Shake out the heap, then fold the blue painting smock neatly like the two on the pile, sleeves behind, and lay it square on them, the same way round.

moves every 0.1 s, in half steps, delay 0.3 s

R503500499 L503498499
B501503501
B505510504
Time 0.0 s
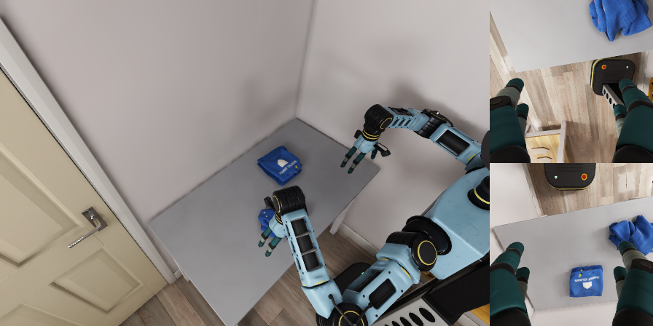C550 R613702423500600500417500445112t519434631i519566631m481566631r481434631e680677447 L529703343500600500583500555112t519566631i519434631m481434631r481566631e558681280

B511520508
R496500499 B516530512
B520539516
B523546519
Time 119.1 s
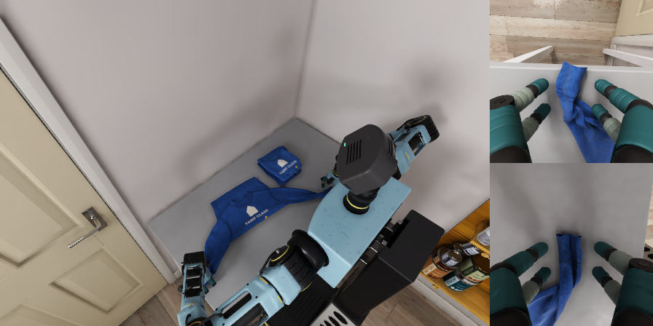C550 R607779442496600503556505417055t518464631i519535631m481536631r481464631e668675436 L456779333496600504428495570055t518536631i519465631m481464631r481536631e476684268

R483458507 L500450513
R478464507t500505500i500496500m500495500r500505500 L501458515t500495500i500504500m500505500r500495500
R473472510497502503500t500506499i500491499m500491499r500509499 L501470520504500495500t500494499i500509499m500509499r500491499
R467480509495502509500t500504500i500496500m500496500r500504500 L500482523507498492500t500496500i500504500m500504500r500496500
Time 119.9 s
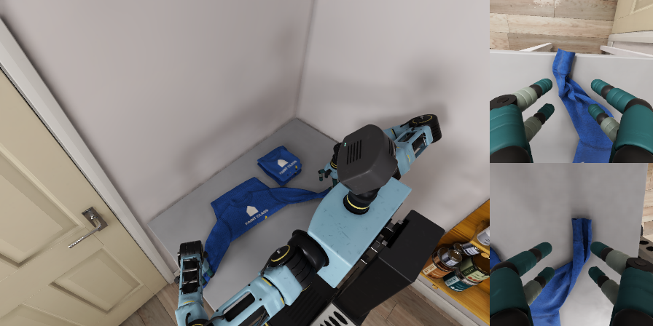C550 R601768445495600502555504416045t518469630i519530630m481530631r481470630e669673435 L456765337498600505428495569045t518531630i519470631m481470631r481530631e477680267

R435490502491504514500 L512494555510496489500
R431490503491504514500m500501500 L512496562510496489500
R425492503492504512500 L514494569512496490500
R419492501492504512500 L514496573512496490500
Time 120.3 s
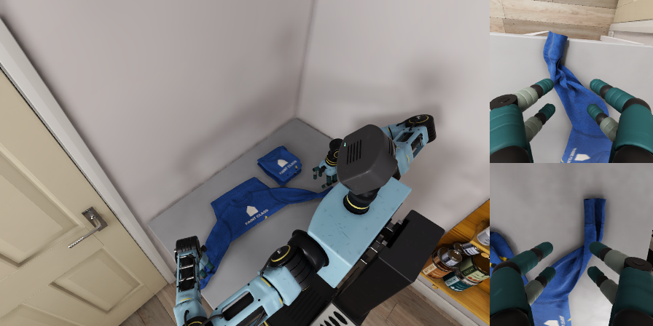C550 R593765446488599497553504415044t518470631i519530631m481530631r481470631e666675437 L457764344505599511426496567044t518530631i519470631m481470631r481530631e475683269

R411492498492504512500 L518496579512498490500
R405492498491504514500 L518496585510498489500
R400494496491504514500 L520496592510496489500
R395496496491504514500 L521496597510496489500
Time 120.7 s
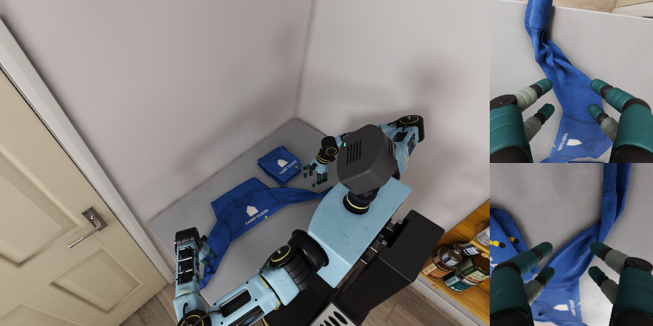C550 R580764446481598492550503414045t518470631i519531631m481531631r481469631e660681443 L459763355511598517424497565045t518531631i519469631m481469631r481531631e473690274

R395496496492504512500 L522498597510496489500
R397496497493504513500 L521498595512496491500
R404496495494504511500 L521498588509496493500
R415496495494504511500 L518498579508498494500
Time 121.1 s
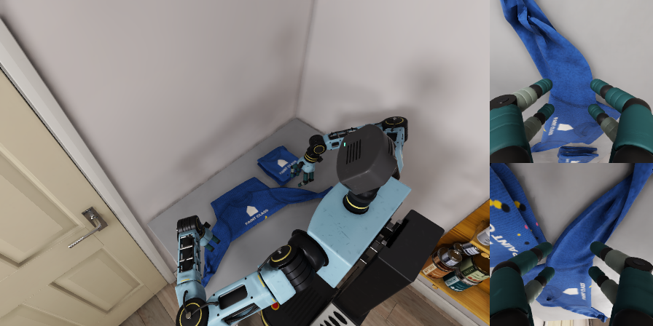C550 R563763446474596487548501412045t518470631i519531631m481531631r481469631e650688449 L462763370517596523423499564045t518531631i519469631m481469631r481531631e471699284

R429498496 L517498566506498494500
R442498496497504508500e454514511 L513498552506498496500
R458498498 L510498538505498498500
R473498499 L508498524
